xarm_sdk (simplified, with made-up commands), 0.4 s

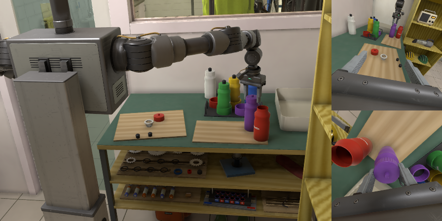R 534 -638 173, 0 -1 -100, 51 86 -1, 57. L 468 123 202, 18 -97 -17, -98 -19 0, 96. Base. Camera -1033 -645 830, 88 25 -41, 24 -97 -7
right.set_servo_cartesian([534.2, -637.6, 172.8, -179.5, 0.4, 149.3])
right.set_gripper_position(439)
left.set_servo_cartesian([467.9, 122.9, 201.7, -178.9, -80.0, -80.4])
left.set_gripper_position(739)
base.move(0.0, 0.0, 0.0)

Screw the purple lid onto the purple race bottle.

right.set_servo_cartesian([534.9, -639.1, 162.5, -180.2, 0.3, 106.4])
right.set_gripper_position(362)
left.set_servo_cartesian([469.7, 121.0, 200.6, -179.3, -79.9, -80.0])
